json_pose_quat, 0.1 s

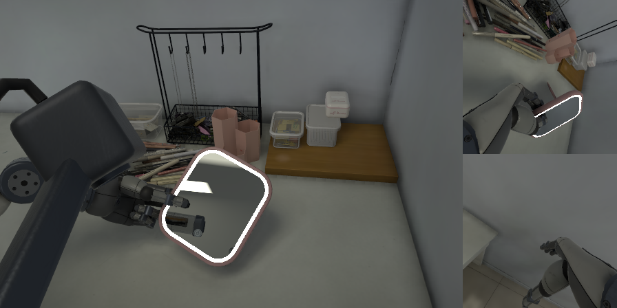R 437 75 257, 0 0 -100, 100 0 0, 96, tips 15 -12 123, 21 106 124, 4 106 125, -13 107 122, -28 104 102. L 227 459 97, 99 -3 -15, 9 -68 73, 5, tips 15 -36 124, 23 -57 125, 6 -56 124, -10 -43 55, -22 -42 51. Camera 408 93 474, -20 78 -59, 98 19 -7
{"right": {"position": [0.437, 0.075, 0.257], "rotation": [0.001, -0.708, -0.707, 0.000], "gripper": 0.096, "thumb": [0.015, -0.012, 0.123], "index": [0.021, 0.106, 0.124], "middle": [0.004, 0.106, 0.125], "ring": [-0.013, 0.107, 0.122], "little": [-0.028, 0.104, 0.102]}, "left": {"position": [0.227, 0.459, 0.097], "rotation": [0.272, 0.699, 0.292, 0.593], "gripper": 0.005, "thumb": [0.015, -0.036, 0.124], "index": [0.023, -0.057, 0.125], "middle": [0.006, -0.056, 0.124], "ring": [-0.010, -0.043, 0.055], "little": [-0.022, -0.042, 0.051]}}

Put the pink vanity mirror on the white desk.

{"right": {"position": [0.436, 0.075, 0.257]}, "left": {"position": [0.214, 0.452, 0.085], "rotation": [0.273, 0.698, 0.291, 0.595], "gripper": 0.000, "thumb": [0.018, -0.068, 0.108], "index": [0.020, -0.041, 0.118], "middle": [0.005, -0.044, 0.118], "little": [-0.021, -0.042, 0.051]}}
